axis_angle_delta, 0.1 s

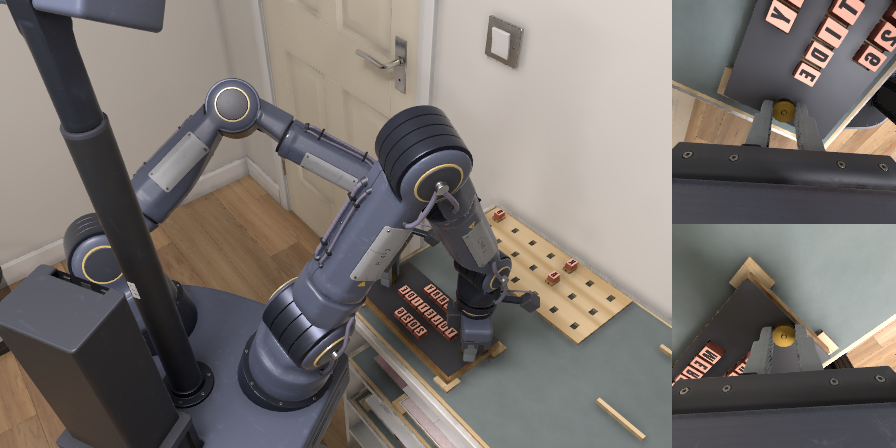R 249 -416 51, 0 0 -100, -94 -34 0, 23. L 361 -222 52, 0 0 -100, -99 12 0, 23. Base. Camera -423 -508 984, 65 33 -68, 41 -91 -5

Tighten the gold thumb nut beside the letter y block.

right position: -0.1 0.0 -0.1; rotation: -0.01 -0.01 -1.00 31.0; gripper: 0.0
left position: 0.0 0.0 -0.1; rotation: 0.00 0.00 -1.00 30.5; gripper: 0.0
base: 0.0 0.0 0.0
